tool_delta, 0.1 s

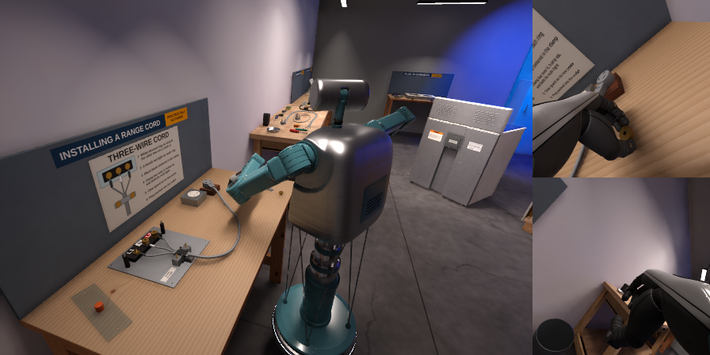R 439 591 1548, -45 76 47, -39 -64 66, 18, tips 17 23 106, 17 70 108, 6 44 75. L -135 704 1228, 0 100 0, 100 0 -6, 25, tips 15 -26 124, 24 -67 125, 6 -66 125. Base. Camera 723, 2 45 90, 100 -4 0

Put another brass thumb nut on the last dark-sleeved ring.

R500500500500500500501t500500500i500500500m500500500 L500500500500500500493t500497500i500504500m500505500 B500500500
